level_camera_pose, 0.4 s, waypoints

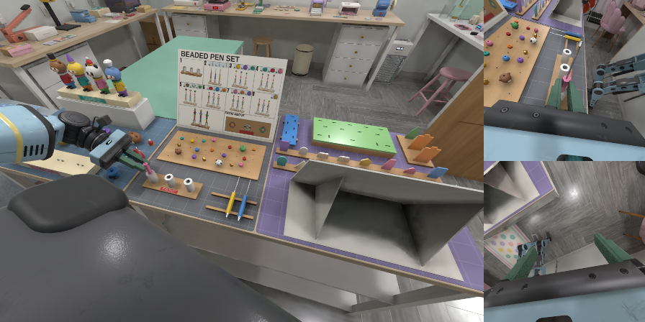R 542 162 -74, 0 100 0, 87 0 -50, 110. L -300 441 377, 83 51 -23, -26 -1 -96, 13. Base. Head 30 48. Camera 515, 0 74 67, 100 0 0
R635541232500600500587500450110 L425610344583551477474499404013 B500500500 E500500

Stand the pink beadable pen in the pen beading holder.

L425611344583551477474499403009 E499500
